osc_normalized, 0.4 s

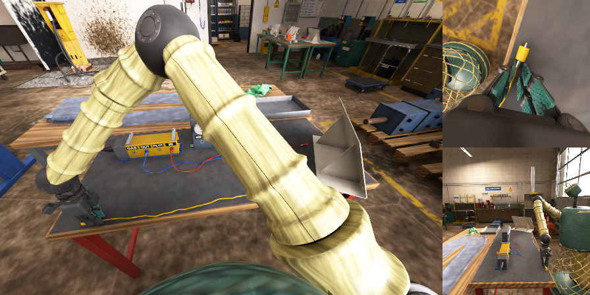R 559 318 26, 1 5 -100, 99 -13 0, 16. Base. Head -20 41. Camera 130 -29 617, 71 -26 -65, -34 -94 0

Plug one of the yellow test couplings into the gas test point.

[-0.001, 0.002, -0.059, 0.000, 0.000, 0.000, 0.72, 0.000, 0.000, 0.000, 0.000, 0.000]
